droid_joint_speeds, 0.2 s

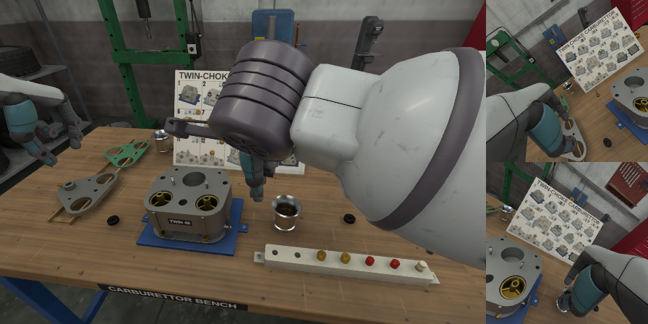R joints 132 48 -85 122 60 -89 79, 716 -124 989, 6 -1 -100, 99 -10 6, 11, tips 22 36 153, 24 80 155, 8 55 93. L joints 128 65 -72 120 72 -85 51, 702 279 1044, 0 1 -100, -100 3 0, 23, tips 21 -28 154, 23 -88 155, 8 -54 93. Torso joints 299. Camera 385 -147 1284, 80 14 -59, 16 -99 -1

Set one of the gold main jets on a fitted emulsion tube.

[-0.12, 0.51, -0.05, 0.39, -0.15, -0.01, 0.18, 0.90, 0.000, 0.000, 0.000, 0.000, 0.000, 0.000, 0.000, 0.000, 0.000, -0.01, 0.00, -0.01, 0.00, -0.01, 0.01, 0.00, 0.81, 0.000, 0.000, 0.000, 0.000, 0.000, 0.000, 0.000, 0.000, 0.000, 0.007]
